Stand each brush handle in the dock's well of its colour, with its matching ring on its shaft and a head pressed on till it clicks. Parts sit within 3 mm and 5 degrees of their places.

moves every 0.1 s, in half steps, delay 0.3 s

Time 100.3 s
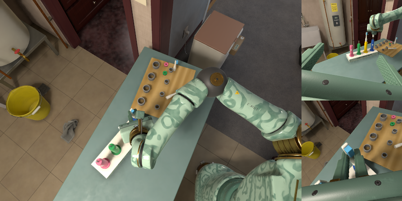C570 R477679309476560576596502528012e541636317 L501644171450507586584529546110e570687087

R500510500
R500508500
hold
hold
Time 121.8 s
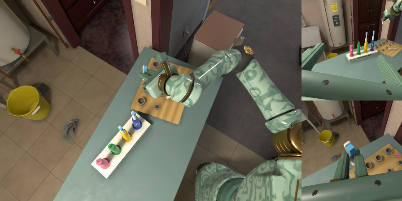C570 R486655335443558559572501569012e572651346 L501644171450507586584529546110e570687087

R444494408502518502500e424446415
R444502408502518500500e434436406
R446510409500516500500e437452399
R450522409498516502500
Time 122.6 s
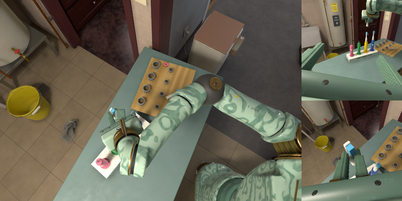C570 R462655298461558572588500547013e537635310 L501644171450507586584529546110e570687087

R478580451498510502500
R489572472498506502500
R496554489
R500530498
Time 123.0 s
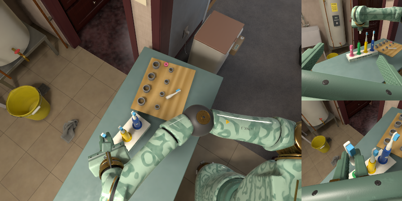C570 R455668283469558576592500538013e528640289 L501644171450507586584528546110e570687087

R502512500
hold
hold
hold
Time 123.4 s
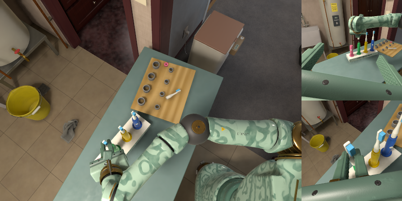C570 R453677281470558576593501537013e527646284 L501644171450507586584529546110e570687087

R502502502500500498500
R502506502501502496500
R502510502503502496500
R500510500503502496500
R500510500503502496500
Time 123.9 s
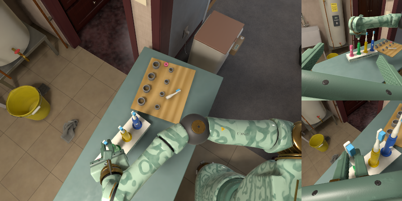C570 R454678281470558576593500537013e527646284 L501644171450507586584529546110e570687087

R502510500500502498500
R502510502
R502508502
R502506500
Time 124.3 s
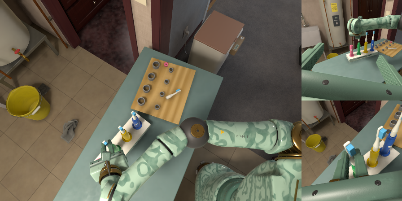C570 R453680281473558577594497535013e526648281 L501644171450507586584529546110e570687087

hold
hold
R500500500
hold
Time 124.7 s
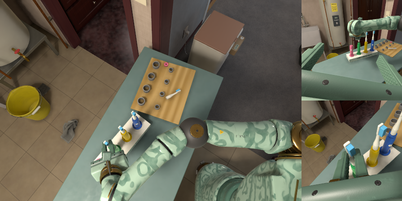C570 R454682281473558577594497535013e526649282 L501644171450507586584529546110e570687087

hold
R502508500
R502516500
R500522500
R500528502496500497500
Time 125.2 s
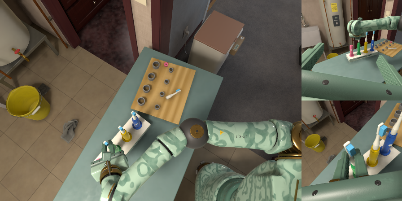C570 R454682281473558577594497535013e526649281 L501644171450507586584529546110e570687087

R499528504494500497500
R500532502
R500538502492500497500
R500544502491500494500
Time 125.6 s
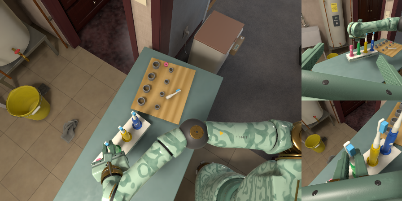C570 R454684281473557577594497535013e526651281 L501644171450507586584529546110e570687087

R497540506
R500536502
hold
hold
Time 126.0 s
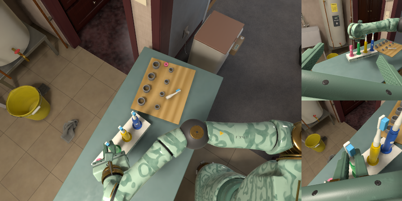C570 R454686281473558577594498535013e526652282 L502643171450507586584529546110e570687087

R500522502495500495500
R500508502499500496500
R500504502
R502502500500500498521
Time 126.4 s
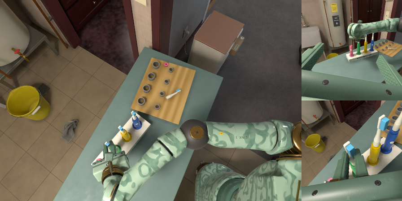C570 R454686281473558577594498535012e526652281 L502643170450507586584529546110e570687087

R502502500500500500500
hold
hold
R502496498
